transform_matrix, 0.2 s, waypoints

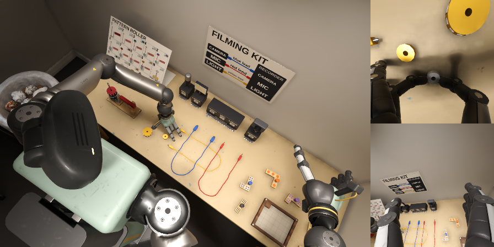R 400 -537 600, 92 9 -39, 2 -98 -20, 126, tips 0 -75 145, 23 74 147, 0 74 147, -23 74 147. L 467 41 11, 0 0 -100, 32 95 0, 20, tips 0 21 129, 23 -93 137, 0 -16 130, -23 -95 136. Base. Camera 64 -264 1217, 36 17 -92, 52 -86 4
right matrix: 0.401 0.017 0.916 0.400 -0.174 -0.980 0.094 -0.537 0.899 -0.197 -0.390 0.600; gripper: 0.126; thumb: 0.000 -0.075 0.145; index: 0.023 0.074 0.147; middle: 0.000 0.074 0.147; ring: -0.023 0.074 0.147
left matrix: -0.947 0.322 0.001 0.467 0.322 0.947 -0.002 0.041 -0.001 -0.001 -1.000 0.011; gripper: 0.020; thumb: 0.000 0.021 0.129; index: 0.023 -0.093 0.137; middle: 0.000 -0.016 0.130; ring: -0.023 -0.095 0.136
base: 0.000 0.000 0.000

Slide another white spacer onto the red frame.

right matrix: 0.400 0.017 0.916 0.399 -0.173 -0.981 0.093 -0.536 0.900 -0.196 -0.389 0.600
left matrix: -0.935 0.355 0.000 0.467 0.355 0.935 -0.001 0.050 0.000 -0.001 -1.000 0.037; gripper: 0.005; thumb: 0.000 0.016 0.127; index: 0.023 -0.087 0.141; middle: 0.000 -0.009 0.127; ring: -0.023 -0.093 0.137
